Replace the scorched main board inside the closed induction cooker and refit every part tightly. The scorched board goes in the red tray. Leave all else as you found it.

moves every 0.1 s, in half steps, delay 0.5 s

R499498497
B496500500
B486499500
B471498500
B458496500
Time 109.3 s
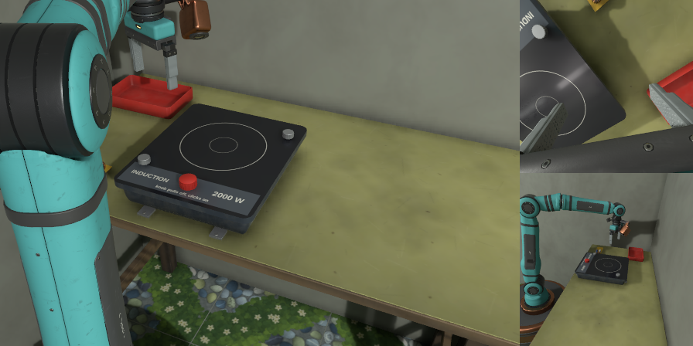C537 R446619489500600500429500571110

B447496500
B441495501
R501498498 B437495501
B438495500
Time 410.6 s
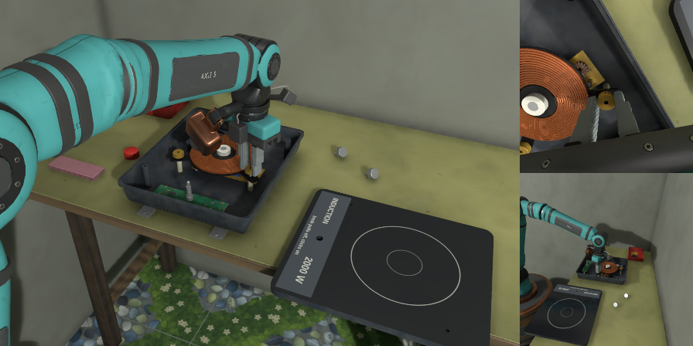C537 R497650451500600500573500431022

R501500498500546500500
R501500498500590500500
R501500498500624500500
R501500498501630498500
R501500498501632498500
R501500498501632498500
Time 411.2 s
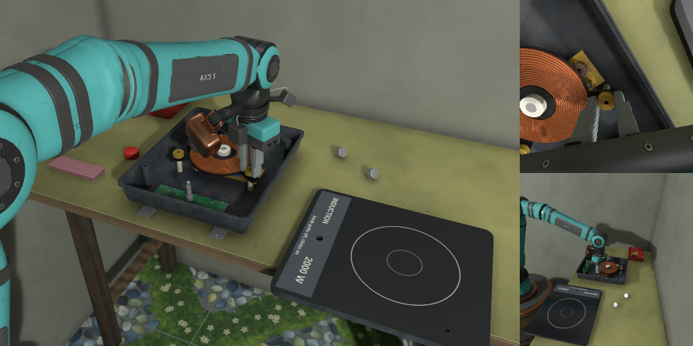C537 R497651451500600500572500431022

R501500498500632500500
R501500498502632501500
R501500498501632498500
R501500498501634498500
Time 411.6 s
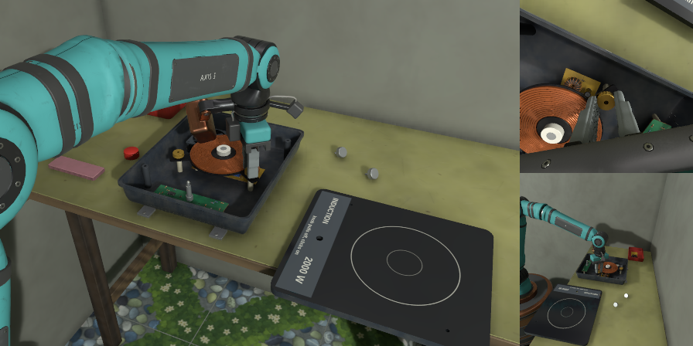C537 R497651451500600500508500400022

R501500498501634498500
R501500498503632499500
R501500498501632498500
R501500496501632498500
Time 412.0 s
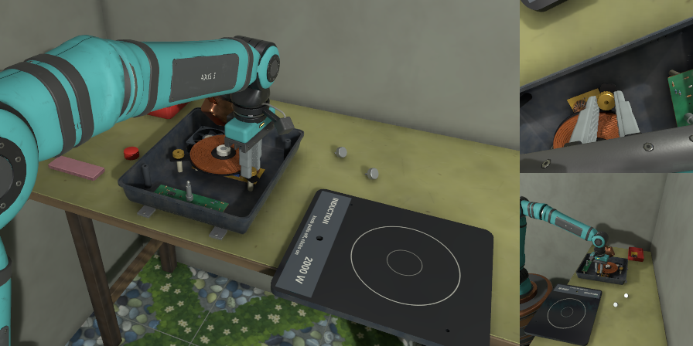C537 R497651451500600500433500426022

R499500497501632498500
R499500497501632498500
R499500497501632498500
R499500497500634500500
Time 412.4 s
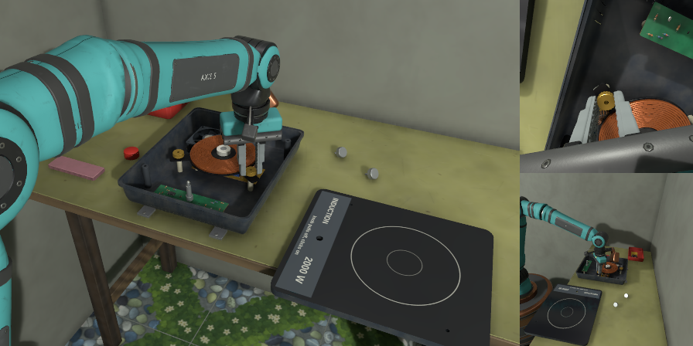C537 R497651451500600500400500498022

R499500497500634500500
R499500497500632500500
R499500497500632500500
R499500497500632500500
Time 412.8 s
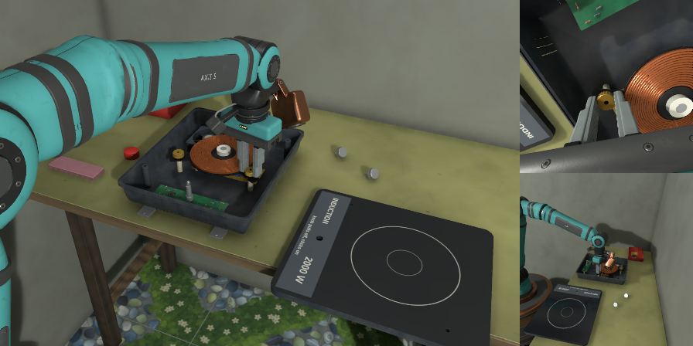C537 R497651451500600500430500571022

R499500497500632500500
R499500497500630500510
R499500497500596500509
R499500497500552500500
